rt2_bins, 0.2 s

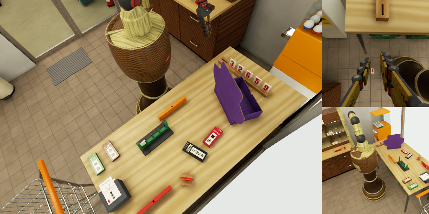R 340 355 936, 37 -24 -90, -38 -92 9, 24. Base. Camera 669 -669 1870, -33 34 -88, 87 48 -14

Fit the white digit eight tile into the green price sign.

0 111 140 100 133 153 117 140 128 128 128
